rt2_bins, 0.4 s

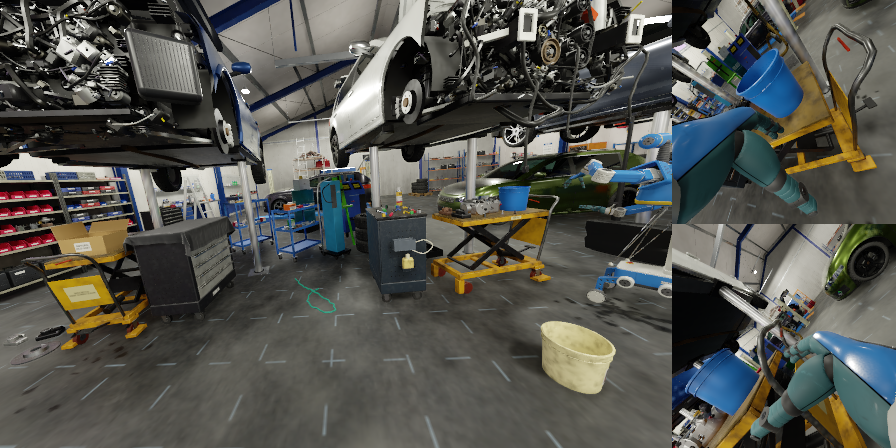R 448 -134 -3, 67 73 15, 74 -67 0, 96, tips 15 -12 123, 21 105 124, 4 107 125. L 479 179 226, 0 0 -100, -100 0 0, 96, tips 15 12 123, 21 -106 124, 4 -106 125. Base. Camera -154 3133 494, 84 -50 -20, -52 -85 -9

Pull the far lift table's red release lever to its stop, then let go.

0 128 128 128 128 128 128 0 128 128 128 128 128 128 128 128 128 128 128 128 128 128 128 0 128 128 128 128 128 128 128 128 128 90 207 128
